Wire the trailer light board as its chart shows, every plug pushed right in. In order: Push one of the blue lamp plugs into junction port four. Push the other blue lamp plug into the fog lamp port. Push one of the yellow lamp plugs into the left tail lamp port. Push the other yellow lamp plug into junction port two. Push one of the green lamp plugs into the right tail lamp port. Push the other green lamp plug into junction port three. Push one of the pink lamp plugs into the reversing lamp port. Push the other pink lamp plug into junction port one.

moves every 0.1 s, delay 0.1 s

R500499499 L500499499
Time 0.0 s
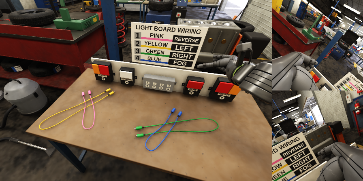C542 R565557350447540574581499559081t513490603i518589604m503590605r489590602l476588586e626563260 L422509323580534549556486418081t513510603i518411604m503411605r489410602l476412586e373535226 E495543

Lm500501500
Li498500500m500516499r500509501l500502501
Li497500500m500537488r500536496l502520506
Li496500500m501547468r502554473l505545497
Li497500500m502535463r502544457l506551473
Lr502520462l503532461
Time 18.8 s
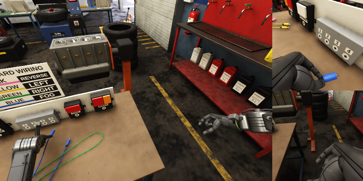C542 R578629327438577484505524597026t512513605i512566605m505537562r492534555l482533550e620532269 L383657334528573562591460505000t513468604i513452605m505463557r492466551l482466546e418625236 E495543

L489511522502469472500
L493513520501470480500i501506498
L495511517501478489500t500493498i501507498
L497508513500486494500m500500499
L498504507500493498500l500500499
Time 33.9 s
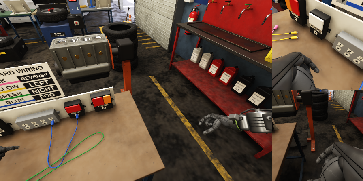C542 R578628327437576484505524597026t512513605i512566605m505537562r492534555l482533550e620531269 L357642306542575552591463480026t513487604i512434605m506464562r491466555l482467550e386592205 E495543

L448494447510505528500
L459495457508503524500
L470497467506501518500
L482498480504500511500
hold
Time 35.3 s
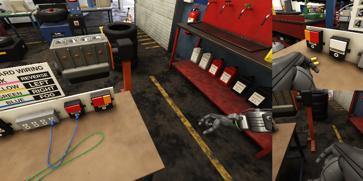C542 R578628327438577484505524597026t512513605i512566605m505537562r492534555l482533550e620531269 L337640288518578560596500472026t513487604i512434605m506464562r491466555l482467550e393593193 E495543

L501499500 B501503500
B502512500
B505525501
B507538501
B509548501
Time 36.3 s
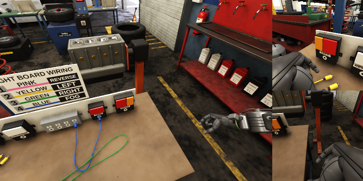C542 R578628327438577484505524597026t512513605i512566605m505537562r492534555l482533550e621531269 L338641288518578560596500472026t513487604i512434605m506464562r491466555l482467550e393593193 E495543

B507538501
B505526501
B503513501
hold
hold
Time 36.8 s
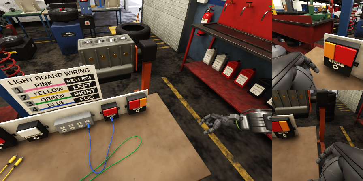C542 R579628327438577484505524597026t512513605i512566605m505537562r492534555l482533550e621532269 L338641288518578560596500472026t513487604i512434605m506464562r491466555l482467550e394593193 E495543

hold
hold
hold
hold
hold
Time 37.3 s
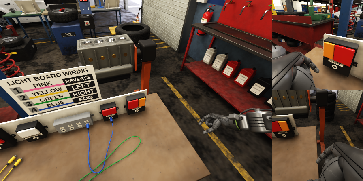C542 R578628327438577484505524597026t512513605i512566605m505537562r492534555l482533550e620531269 L337641288518578560596500472026t513487604i512434605m506464562r491466555l482467550e393593193 E495543

hold
E504500
E524501
E555503
E587505
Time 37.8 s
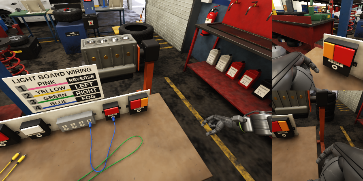C542 R586628320436577490514524596026t512513605i512566605m505537562r492534555l482533550e623531259 L343640302523578558593500464026t513487604i512434605m506464562r491466555l482467550e390593203 E500543

E607507
E609507
E591506
E558503
hold
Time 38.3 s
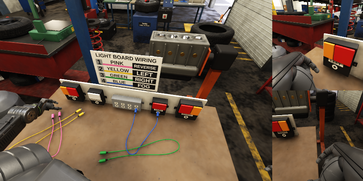C544 R619628268440577522559524577026t512513605i512566605m505537562r492534555l482533550e621531196 L398640370548578540564500423026t513487604i512434605m506464562r491466555l482467550e391592260 E529545

hold
hold
hold
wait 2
L501505500
L503512501
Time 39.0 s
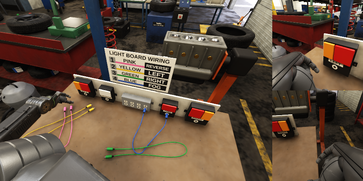C544 R620628264440577524561524575026t512513605i512566605m505537562r492534555l482533550e620531192 L403640373549578538561500421026t513487604i512434605m506464562r491466555l482467550e392592264 E532545

L505523503
L508533505
L509540506
L510542506
L508536505
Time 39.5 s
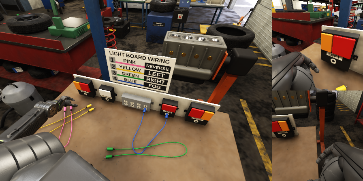C544 R620628264440577524561524575026t512513605i512566605m505537562r492534555l482533550e620531192 L406653376549578538561500421026t513487604i512434605m506464562r491466555l482467550e396598268 E532545

L506527504
L504515502
hold
hold
L500500499500499500500
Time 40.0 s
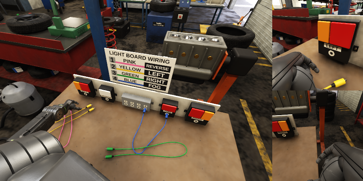C544 R620628264440577524561524575026t512513605i512566605m505537562r492534555l482533550e620531192 L408660377549578538561500421026t513487604i512434605m506464562r491466555l482467550e399602270 E532545

hold
hold
hold
L503506503t500497500i500503500
L507513506t500495500i500505500
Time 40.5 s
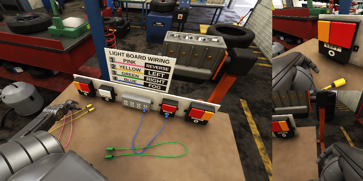C544 R620628264440577524561524575026t512513605i512566605m505537562r492534555l482533550e620531192 L408660377549578538562500421025t513487604i512435605m506464562r491466555l482467550e400603270 E532545

L512520509i500505500
L514523511t500496500i500505500
L513521511t500496500i500505500
L511518509t500496500i500505500
L508513505t500496500i500505500
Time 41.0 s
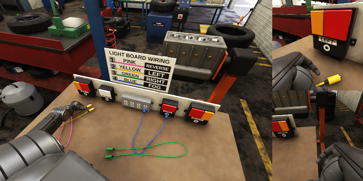C544 R620628263440577524561524575026t512513605i512566605m505537562r492534555l482533550e620531191 L412668381549578538562500421014t513480604i513443605m506464562r491466555l482467550e405607276 E532545

L505508503t500496500i500505500
L503504501t500496500i501505500
Lt500496500i501506500
Lt500496500i501505500
Lt499495500i500505500
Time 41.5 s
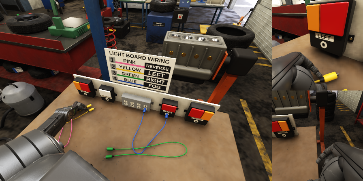C544 R620628264440576524561524575026t512513605i512566605m505537562r492534555l482533550e620531192 L414670382549578538562500421005t514475605i514450606m506464562r491466555l482467550e407609277 E532545

Lt499495500i500506500
Lt499495500
Lt499495500i501505499
Lt499497499i501505499
Lt499494498i501507498m500500498r500500498l500500498
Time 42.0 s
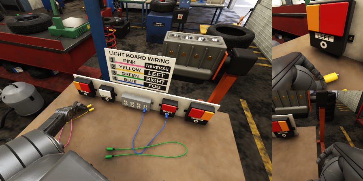C544 R620628264440576524561524575026t512513605i512566605m505537562r492534555l482533550e620531192 L414670382549578538562500421000t514471605i514454606m506464562r491466555l482467550e407609277 E532545

L499497500m500500497
L498492499500499500500t499492498i501509497r500500497l501500498
L496482498499493499500t499493498i501507498m500500497l501499498
L491474496498486498500r500500498
L484469495496475495500i501507498r500499498e524523484
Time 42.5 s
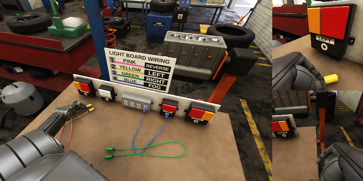C544 R620628263440577524561524575026t512513605i512566605m505537562r492534555l482533550e620531191 L413666382548578540566498425000t513471605i514455606m506464558r491466552l482466547e408611274 E532545

L478470497494465492500e532526493
L475478503493459489500
L477488510492457487500
L483499517493463487500
L491507521495472489500i501508498m500499499
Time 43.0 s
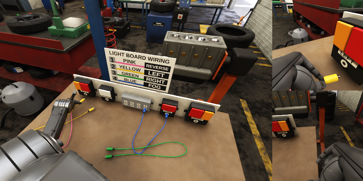C544 R620628264440577524561524575026t512513605i512566605m505537562r492534555l482533550e620531192 L405658384536577553592481465000t513471605i514456606m506464558r492465551l482466546e422619277 E532545

L497509519497482493500t500492498l500500499
L501507515498490496500
L501504509
hold
hold
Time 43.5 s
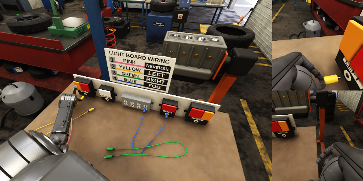C544 R620628263440577524561524575026t512513605i512566605m505537562r492534555l482533550e620531191 L404661390532576556595474481000t512471605i514456606m506463557r492465551l482466546e427619286 E532545

hold
hold
L502498503500498500500
L504497506499497500500
L504498508
L503499507
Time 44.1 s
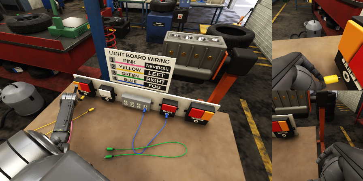C544 R620628263440577524561524575026t512513605i512566605m505537562r492534555l482533550e620531191 L405661391531577557595474483000t512471605i514456606m506463557r492465551l482466546e429619288 E532545

L502499507
L501499505
L501499505
L501499504
hold
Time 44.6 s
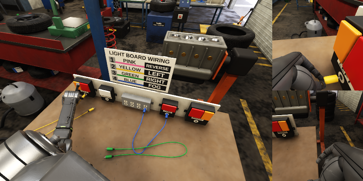C544 R620628263440577524561524575026t512513605i512566605m505537562r492534555l482533550e620531191 L406661394530577556595474484000t512471605i514456606m506463557r492465551l482466546e429618291 E532545

hold
hold
L501499502t502491498i502509497
L502499504t502487496i502514495m500500499r500500499
L504499506t503484494i503516493m500500498r500499498l500499499
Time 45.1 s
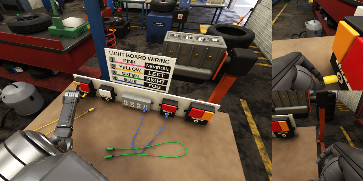C544 R620628263440577524561524575026t512513605i512566605m505537562r492534555l482533550e620531192 L406661395530577556595474484000t511471605i514455606m506463557r492465551l482466546e430618292 E532545

L504499507t503483494i503519492l500499498
L505499507m500500498r500499498
L505499508i503519492m500500498r500499498
L505499509l500500499
L505499509
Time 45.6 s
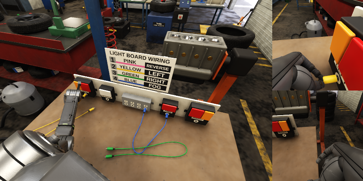C544 R620627264440577524561524575026t512513605i512566605m505537562r492534555l482533550e620531192 L407660397530577556595474484000t510469604i515454606m506463554r492464548l482465544e431618294 E532545

L505500508
hold
hold
hold
hold
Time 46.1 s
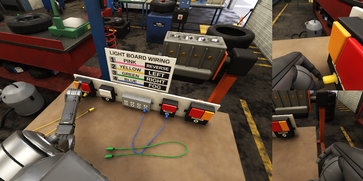C544 R620627264440577524561524575026t512513605i512566605m505537562r492534555l482533550e620531192 L407660398530577556595474485000t510469604i514455606m506463553r492464547l482465543e431617295 E532545

L503500502i503519492m500499499
L502500499t503492497i501510496m500500501r500501501l500500501
L501500497t503507500i500493500m500500505r500502505l501502504
L501500496t503517500i499480500m500501509r500501505l500501504
L500499496t502520501i499480499r500501504l501501505
L498496495t500514500i499484498
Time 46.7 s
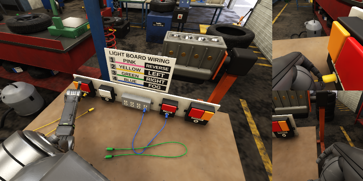C544 R620628263440577524561524575026t512513605i512566605m505537562r492534555l482533550e620531191 L407660396530577556595474484013t513478604i513442606m506463560r492465552l482467547e431618293 E532545

L496491493t500506500i500495499r500500502l501501502
L494485491500501500500t500501500r500500502l500500501e490500491
L493477486501504501500i500501500l500500501e484499485
L491471481501509502500i500501500r500500501
L494471473502517504500
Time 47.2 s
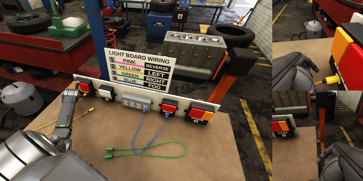C544 R620628263440577524561524575026t512513605i512566605m505537562r492534555l482533550e620531191 L405655393531577556595475482026t512487605i513434605m506463562r492466555l482467550e426618288 E532545

L498476465503526506500
L506486457504534509500
L513496452506540511500
L518507454507539511500
L520515461508535510500
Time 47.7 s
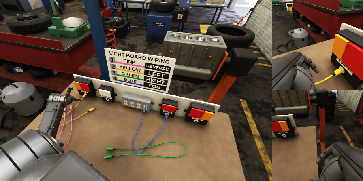C544 R620628263440576524561524575026t512513605i512566605m505537562r492534555l482533550e620531191 L407649378542579545583487446026t512487605i513434605m506463562r492466555l482467550e414616268 E532545

L518522474508527508500
L516526486506519505500
L512525495504512503500
L508520500503507502500
L504512501
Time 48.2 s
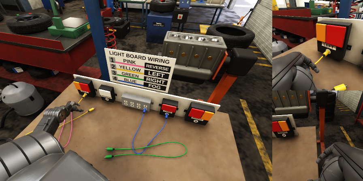C544 R620628264440577524561524575026t512513605i512566605m505537562r492534555l482533550e620531192 L414658370548579538563499422026t512487605i513434605m506463562r492466555l482467550e410613261 E532545

L502506500
hold
hold
hold
L502507501500500499500t500497500i500503500
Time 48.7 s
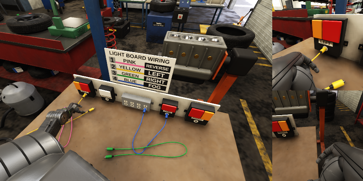C544 R620628264440577524561524575026t512513605i512566605m505537562r492534555l482533550e620531192 L415660370548579538561501421026t512487605i513434605m506463562r492466555l482467550e410613261 E532545

L505513503t500495500i500505500
L509520506500500498500t500495500
L511523507t500495500i500505500
L511522507t500495500i500504500
L510518506t500495500i500504500
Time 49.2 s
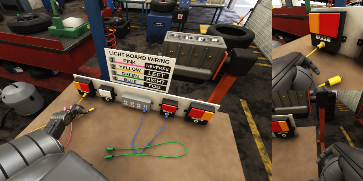C544 R620628264440577524561524575026t512513605i512566605m505537562r492534555l482533550e620531192 L418667373549578538561500421016t513481605i513441605m506463562r492466555l482467550e413616264 E532545

L507513504t500495500i500504500
L504508503t500495500i500504500
Lt500495500i500504500
Lt500495500i500504500
Lt499494499i500504500
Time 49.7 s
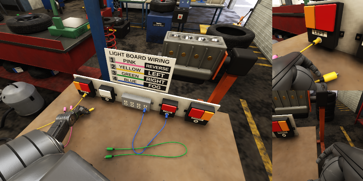C544 R620628264440576524561524575026t512513605i512566605m505537562r492534555l482533550e620531192 L420670374549578538561500421007t514474605i513446605m506463562r492466555l482467550e415617267 E532545

Lt499494499i500505500
Lt499495500i501505500
Lt499496500i500505500
L500501499t499496500i500505500
Lt499498499i500503499
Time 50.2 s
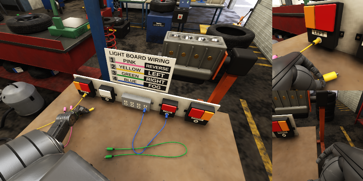C544 R620628264440576524561524575026t512513605i512566605m505537562r492534555l482533550e620531192 L420670374549578538561500421000t513468605i513451606m506463562r492466555l482467550e415617267 E532545

Lt500495498i501506498m500500498r500500498l500500498
L500498499m500500497
L501492499t500493498i501507498r500500498
L505482497500500499500m500500497r500500498l500500498
L512473494498500498500
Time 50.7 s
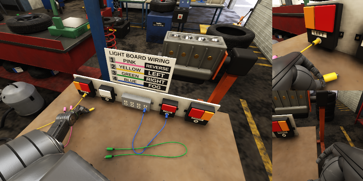C544 R620628263440577524561524575026t512513605i512566605m505537562r492534555l482533550e620531191 L421668374549578538561500421000t513468605i513452606m506463559r492466552l482467548e415617266 E532545

L525468490495499496500l500499498e503503488
L539468486491498493500
L553474482486496489500
L564481479482495485500
L571487477480492483500
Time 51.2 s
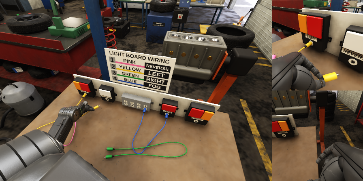C544 R620628264440577524561524575026t512513605i512566605m505537562r492534555l482533550e620531192 L437658369556577530563483424000t513468605i513452606m506463557r492466551l482466546e420620262 E532545

L574490476479490483500r500500499
L576492474481487483500i501507498e542518502
L577493474483484484500m500500499e534513503
L576494476486481485500e525509504
L573497479488478486500e519506507
